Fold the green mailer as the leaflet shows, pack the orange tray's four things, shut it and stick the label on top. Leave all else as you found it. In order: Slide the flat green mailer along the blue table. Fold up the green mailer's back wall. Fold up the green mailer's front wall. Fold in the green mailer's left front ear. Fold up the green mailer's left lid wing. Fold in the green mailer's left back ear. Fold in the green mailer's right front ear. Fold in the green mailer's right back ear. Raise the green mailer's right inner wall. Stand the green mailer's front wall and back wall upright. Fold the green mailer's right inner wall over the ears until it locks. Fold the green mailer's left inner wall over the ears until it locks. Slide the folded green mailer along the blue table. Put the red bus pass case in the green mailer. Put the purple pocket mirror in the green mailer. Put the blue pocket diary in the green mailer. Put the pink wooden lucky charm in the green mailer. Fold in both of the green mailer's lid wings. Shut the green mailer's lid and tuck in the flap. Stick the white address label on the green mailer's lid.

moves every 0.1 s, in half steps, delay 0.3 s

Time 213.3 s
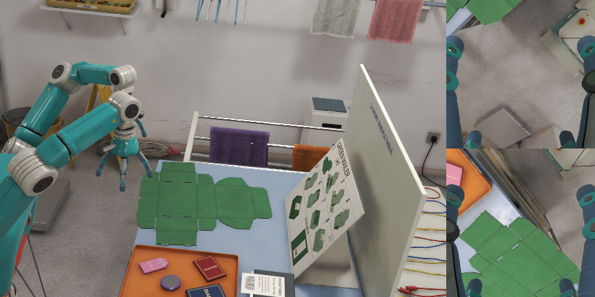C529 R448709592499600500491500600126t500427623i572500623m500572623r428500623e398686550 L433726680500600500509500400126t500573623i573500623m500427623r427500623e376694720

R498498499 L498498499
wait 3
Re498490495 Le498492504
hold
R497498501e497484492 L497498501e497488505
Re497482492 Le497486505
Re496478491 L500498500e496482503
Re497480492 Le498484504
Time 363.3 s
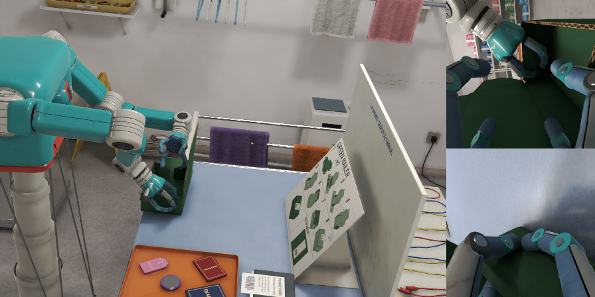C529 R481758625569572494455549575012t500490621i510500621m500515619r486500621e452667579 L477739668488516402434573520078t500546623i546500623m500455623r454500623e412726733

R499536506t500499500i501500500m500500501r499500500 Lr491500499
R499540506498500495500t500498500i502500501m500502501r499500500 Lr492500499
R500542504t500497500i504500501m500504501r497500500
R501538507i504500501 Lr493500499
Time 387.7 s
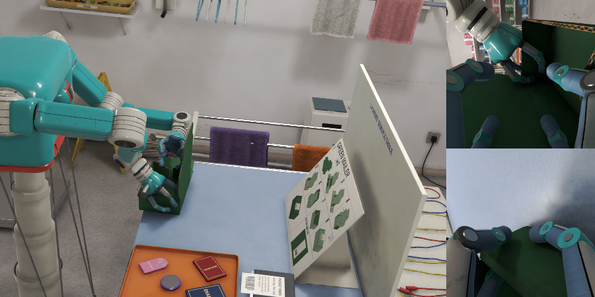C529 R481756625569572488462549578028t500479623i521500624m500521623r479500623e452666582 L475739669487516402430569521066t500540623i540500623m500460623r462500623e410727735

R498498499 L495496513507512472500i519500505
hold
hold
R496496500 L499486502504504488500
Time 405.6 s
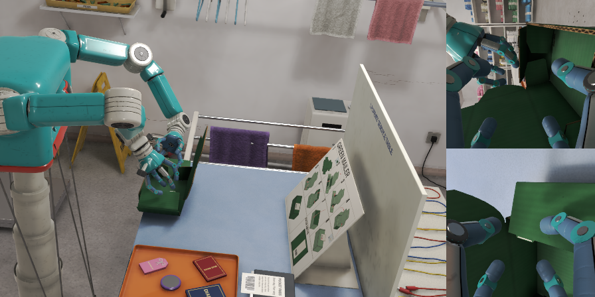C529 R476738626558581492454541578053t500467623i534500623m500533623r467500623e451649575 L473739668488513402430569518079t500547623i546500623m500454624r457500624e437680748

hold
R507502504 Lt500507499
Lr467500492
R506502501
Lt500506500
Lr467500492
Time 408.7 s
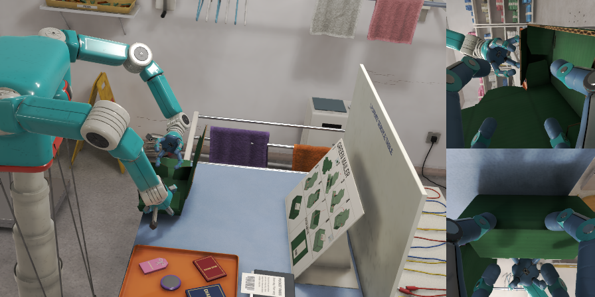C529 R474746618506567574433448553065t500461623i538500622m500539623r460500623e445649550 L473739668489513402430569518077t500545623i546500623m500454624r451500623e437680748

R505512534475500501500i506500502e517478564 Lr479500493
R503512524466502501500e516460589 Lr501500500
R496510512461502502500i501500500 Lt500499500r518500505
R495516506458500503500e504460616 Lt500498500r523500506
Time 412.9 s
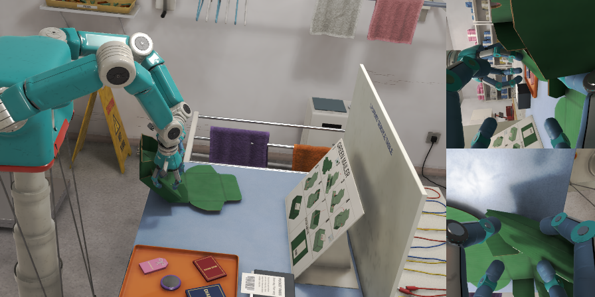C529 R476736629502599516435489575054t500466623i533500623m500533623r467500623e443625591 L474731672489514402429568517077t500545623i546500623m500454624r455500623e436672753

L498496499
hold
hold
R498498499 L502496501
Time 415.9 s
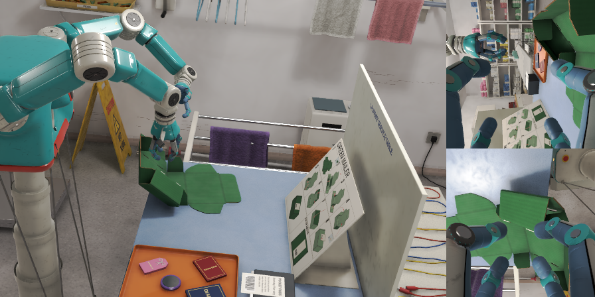C529 R474706622501598520434486573040t500473623i527500623m500526623r473500623e435613565 L476708707490514402429568517077t500546623i546500623m500454624r455500623e425655769

R480486597541486494500e514518507
R480480606547488492500e516522508
R480470611548490489500e518526509
R483462613550494485500e520528510
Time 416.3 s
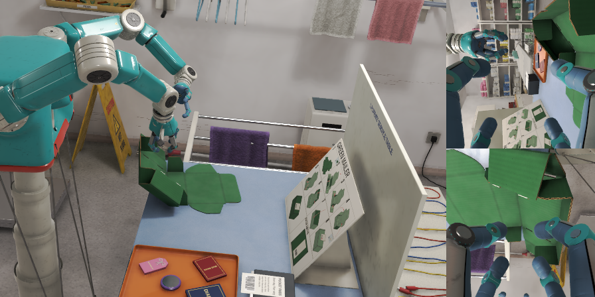C529 R471705638500592540427473562040t500473623i527500623m500526623r473500623e437616567 L476707707490514402429568517077t500546623i546500623m500454624r455500623e425655769

R490456609549502482500e521530513
R496454597546508481500e521534513
R503454582542516479500e521538511
R510458568536524478500e521540513
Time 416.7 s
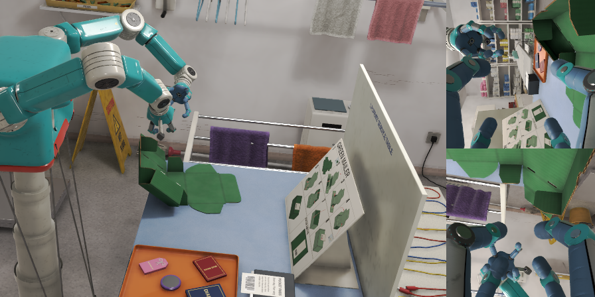C529 R467698663505571570421460546040t500473623i527500623m500526623r473500623e441621570 L476707707490514402429568517077t500546623i546500623m500454624r455500623e425655769

R518466549524530479500e521542513
R519478532512534481500e520544514
R518494514499536484500e519546512
R511512496488536489500e517546515
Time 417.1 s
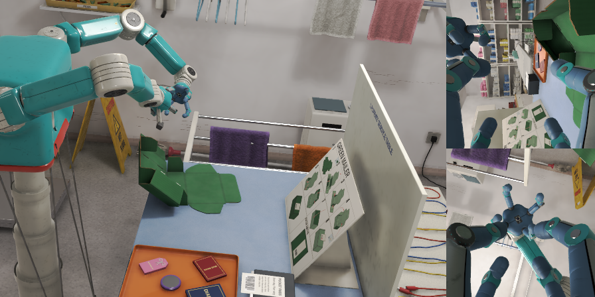C529 R469689680525547585420460545040t500473623i527500623m500526623r473500623e445629573 L476708707490514402429568517077t500546623i546500623m500454624r455500623e425655769

R500524482476532495500e515544510
R489534472464528500500e514546512
R477542461455522504500e512542513
R464546455451514509500e510540512
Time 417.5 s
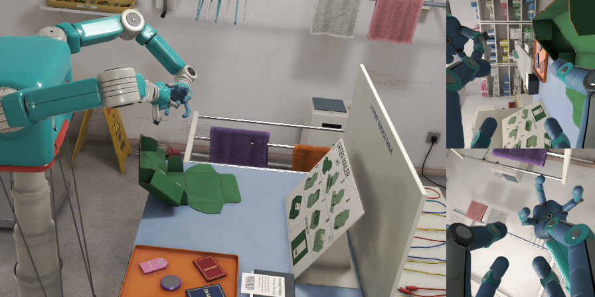C529 R473689682550546573431470566040t500473623i527500623m500526623r473500623e449638576 L476707707490514402429568517077t500546623i546500623m500454624r455500623e425655769

R456542451449506512500e508538511
R448538449447498516500e507536508
R444532447449492517500e505534507
R442524450452488519500e504530511
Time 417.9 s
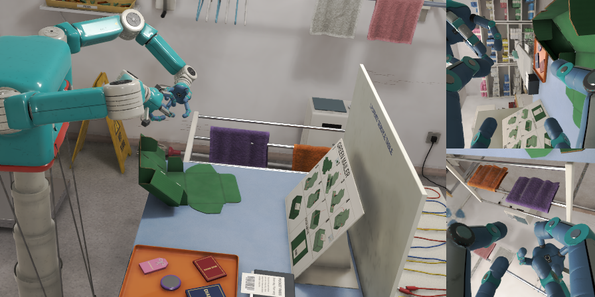C529 R468699673556568547442492581040t500473623i527500623m500526623r473500623e451647578 L476707707490514402429568517077t500546623i546500623m500454624r455500623e425655769

R443516453457484519500e503526508
R450510457462484517500e503522504
R458506463470484516500e501522507
R467502472476486512500e501518507
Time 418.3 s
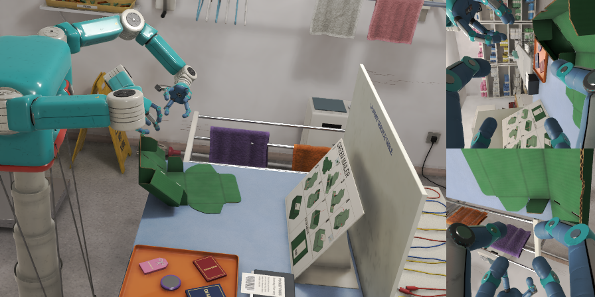C529 R456706661543587522435513575040t500473623i527500623m500526623r473500623e452654580 L476707707490514402429568517077t500546623i546500623m500454624r455500623e425655769

R475500478482490509500e501510503
R484498487490494506500e500504500
Re500502500
R496496498
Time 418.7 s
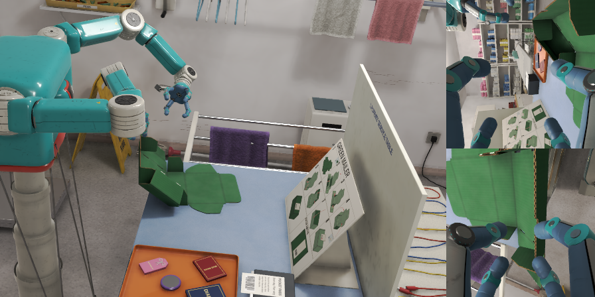C529 R448708653532594507426521564040t500473623i527500623m500526623r473500623e452657581 L476707707490514402429568517077t500546623i546500623m500454624r455500623e425655769

hold
hold
R503508504499500506500
R510520507496500516500
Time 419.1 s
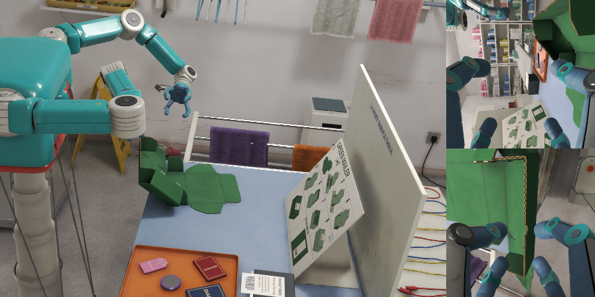C529 R446708652530595504424521562040t500473623i527500623m500526623r473500623e452657581 L476707707490514402429568517077t500546623i546500623m500454624r455500623e425655769

R515538510495500527500
R520552510496502534500
R518558509496502529500
R512556506497500519500t500504500i496500500m500496500r504500500
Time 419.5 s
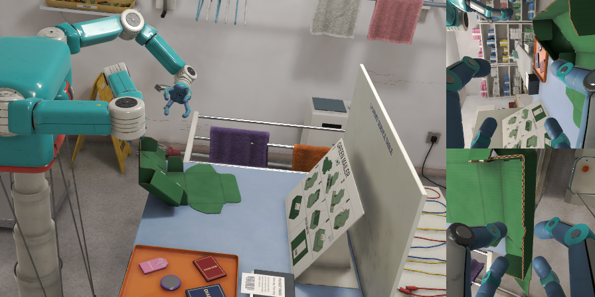C529 R448711653523597503423516561040t500473623i527500623m500526623r473500623e452661581 L476707707490514402429568517077t500546623i546500623m500454624r455500623e425655769

R503550504498500508500t500505500i495500500m500495500r505500500
R500540500501500503500t500505500m500495500
R498532499t500505500i495500500m500495500r505500500
R496526498t500505500i495500500m500495500r505500500
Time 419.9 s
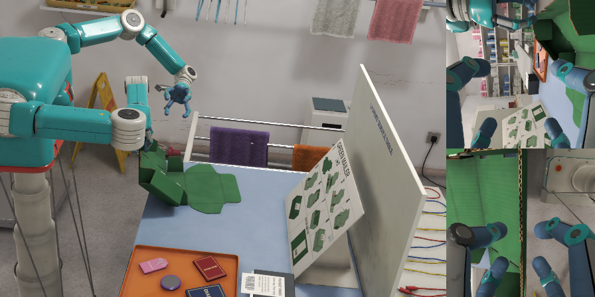C529 R451724655504600500421503562037t500475623i525500623m500525623r475500623e452670583 L476708707490514402429568517077t500546623i546500623m500454624r455500623e425655769

R496516500t500505500i495500500m500495500r505500500
R497508501t500505500i495500500m500495500r505500500
Rt500505500i495500500m500495500r505500500
R498498499t500505500i495500500m500495500r505500500
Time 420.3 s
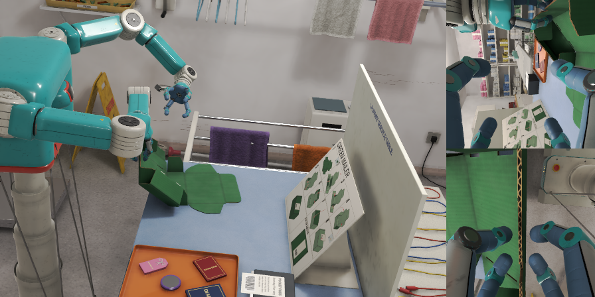C529 R451731655503600500421502561025t500481623i520500623m500520623r480500623e451674582 L476707707490514402429568517077t500546623i546500623m500454624r455500623e425655769

Rt500505500i495500500m500494500r505500500
Rt500505500i495500500m500494500r505500500
Rt500505500i495500500m500494500r506500500
Rt500505500i494500500m500494500r506500500
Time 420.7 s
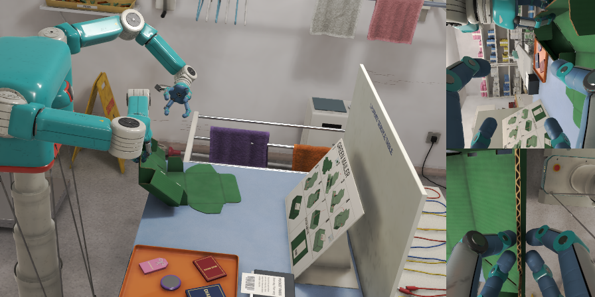C529 R451732655503600500421502561014t500487623i515500623m500514623r486500623e451674582 L476707707490514402429568517077t500546623i546500623m500454624r455500623e425655769

Rt500500499i494500499m500499499r506500499
Rt500502499i498500499m500497498r503500499
Rt500512493i484500490m500482489r515500490
Rt500522486i473500479m500470478r527500479
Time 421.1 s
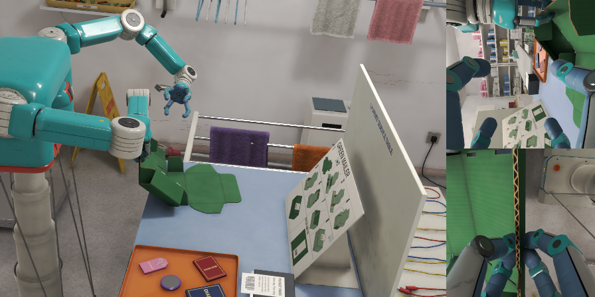C529 R451732655503600500421502561006t500491624i511500624m500511625r490500624e451674582 L476707707490514402429568517077t500546623i546500623m500454624r455500623e425655769

Rt500527480i465500469m500464469r534500469
Ri467500470
Rt500524481i467500471r532500471
hold
